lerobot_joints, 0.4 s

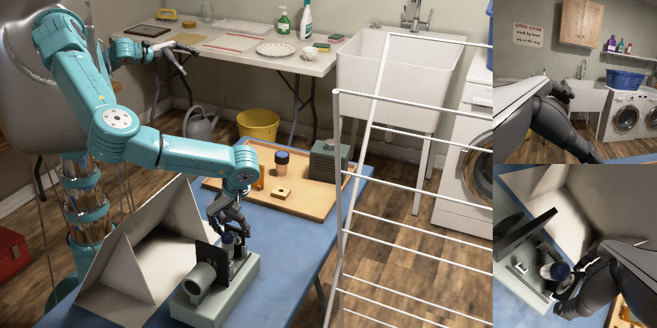R joints 30 65 -41 69 92 -82 -148, 367 -509 133, 34 -8 -94, -67 68 -30, 42, tips 15 8 124, 15 85 126, 6 45 63. L joints -10 17 -31 142 -46 -67 100, 409 167 331, 77 -34 -54, -55 -78 -30, 96, tips 15 12 123, 21 -106 124, 4 -106 125. Torso joints 423. Base. Camera 123 -1422 909, 25 82 -52, 96 -29 0
{"right_j1.pos": 29.7, "right_j2.pos": 65.3, "right_j3.pos": -41.0, "right_j4.pos": 69.2, "right_j5.pos": 92.4, "right_j6.pos": -81.9, "right_j7.pos": -148.3, "right_grip.pos": 44, "right_thumb_x.pos": 15.3, "right_thumb_y.pos": 7.6, "right_thumb_z.pos": 124.4, "right_index_x.pos": 14.7, "right_index_y.pos": 85.3, "right_index_z.pos": 125.6, "right_middle_x.pos": 6.2, "right_middle_y.pos": 44.8, "right_middle_z.pos": 62.8, "left_j1.pos": -9.9, "left_j2.pos": 16.7, "left_j3.pos": -30.9, "left_j4.pos": 141.7, "left_j5.pos": -45.7, "left_j6.pos": -66.9, "left_j7.pos": 99.9, "left_grip.pos": 100, "left_thumb_x.pos": 15.1, "left_thumb_y.pos": 11.9, "left_thumb_z.pos": 123.1, "left_index_x.pos": 21.2, "left_index_y.pos": -105.6, "left_index_z.pos": 124.3, "left_middle_x.pos": 4.1, "left_middle_y.pos": -106.2, "left_middle_z.pos": 125.3, "t1.pos": 423.1, "forward.pos": 0.0, "left.pos": 0.0, "turn_left.pos": 0.0}

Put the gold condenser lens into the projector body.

{"right_j1.pos": 29.8, "right_j2.pos": 65.5, "right_j3.pos": -40.9, "right_j4.pos": 69.5, "right_j5.pos": 92.4, "right_j6.pos": -82.1, "right_j7.pos": -148.0, "right_grip.pos": 49, "right_thumb_x.pos": 15.2, "right_thumb_y.pos": 3.7, "right_thumb_z.pos": 124.4, "right_index_x.pos": 14.8, "right_index_y.pos": 89.5, "right_index_z.pos": 125.6, "right_middle_x.pos": 6.2, "right_middle_y.pos": 43.6, "right_middle_z.pos": 73.1, "left_j1.pos": -9.9, "left_j2.pos": 16.7, "left_j3.pos": -30.9, "left_j4.pos": 141.7, "left_j5.pos": -45.7, "left_j6.pos": -66.9, "left_j7.pos": 99.9, "left_grip.pos": 100, "left_thumb_x.pos": 15.1, "left_thumb_y.pos": 11.9, "left_thumb_z.pos": 123.1, "left_index_x.pos": 21.2, "left_index_y.pos": -105.6, "left_index_z.pos": 124.3, "left_middle_x.pos": 4.1, "left_middle_y.pos": -106.1, "left_middle_z.pos": 125.3, "t1.pos": 423.1, "forward.pos": -0.2, "left.pos": -0.2, "turn_left.pos": 0.0}
